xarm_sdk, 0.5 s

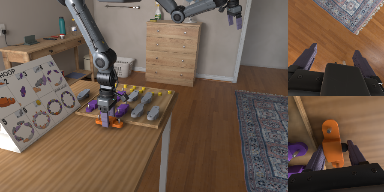R 239 -545 28, 0 0 -100, 13 -99 0, 56. L 639 354 378, 21 28 -94, 57 -81 -11, 94. Base. Camera 762 -1337 561, -37 84 -40, 91 41 2
right.set_servo_cartesian([239.2, -544.7, 27.9, -179.9, 0.2, 7.6])
right.set_gripper_position(507)
left.set_servo_cartesian([639.2, 354.2, 377.6, -173.2, -19.2, 32.7])
left.set_gripper_position(850)
base.move(0.0, 0.0, 0.0)

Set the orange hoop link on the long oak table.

right.set_servo_cartesian([238.9, -544.2, 19.5, -180.1, -0.2, 7.6])
right.set_gripper_position(616)
left.set_servo_cartesian([639.3, 354.3, 377.7, -173.2, -19.2, 32.7])
base.move(-0.2, 0.1, 0.0)
